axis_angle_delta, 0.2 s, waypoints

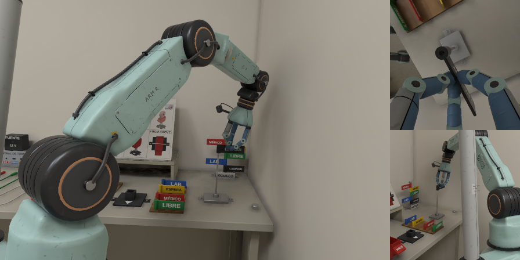R 560 0 211, -10 25 -96, 90 -39 -20, 0, tips 0 -7 145, 9 6 147, -5 2 145. Base. Camera -239 -379 407, 82 55 -16, 56 -83 4

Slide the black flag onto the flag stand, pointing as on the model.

position: 0.0 0.0 -0.5; rotation: -0.81 -0.58 -0.01 0.1; gripper: 2.4; thumb: 0.0 2.1 -1.4; index: -2.9 -1.7 -2.3; middle: 2.6 -1.3 -2.3
base: 0.0 0.0 0.0
